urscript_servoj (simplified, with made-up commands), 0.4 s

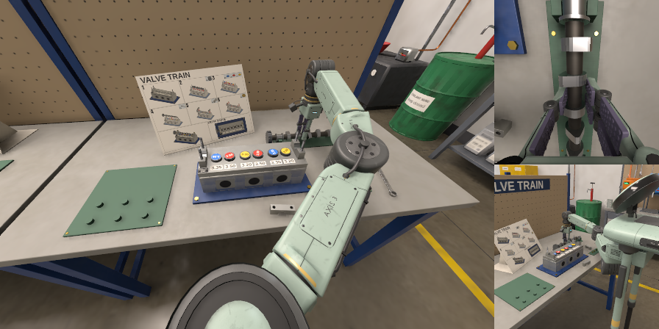R joints 54 102 -85 48 -84 101 -95, 811 -326 47, 0 0 -100, 100 0 0, 26. Torso joints 588. Base. Head -7 45. Camera 237 -10 460, 70 -9 -70, -12 -99 0
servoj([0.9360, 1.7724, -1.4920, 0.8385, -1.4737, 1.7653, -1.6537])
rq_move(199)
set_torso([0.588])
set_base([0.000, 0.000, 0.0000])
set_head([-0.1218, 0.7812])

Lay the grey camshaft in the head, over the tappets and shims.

servoj([0.9063, 1.8275, -1.4763, 0.7732, -1.4574, 1.8177, -1.6804])
rq_move(222)
set_head([-0.1207, 0.7806])
